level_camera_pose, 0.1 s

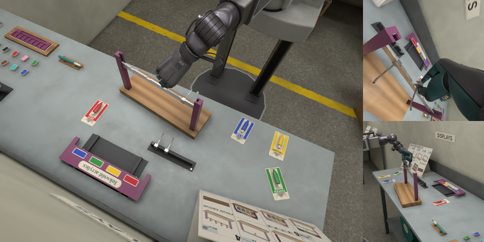R -23 588 452, -35 86 36, -55 12 -83, 0, tips 15 40 122, 16 62 122, 7 32 70, -8 29 64, -17 31 57. Base. Camera 820, 4 89 46, 100 -5 0
R494647363465586536445512417000t500500500i500500500m500500500r500500500l500500500 B500500500

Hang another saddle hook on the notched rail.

R494647363465586536445511417000t501512495i502490497r500501499l501500501
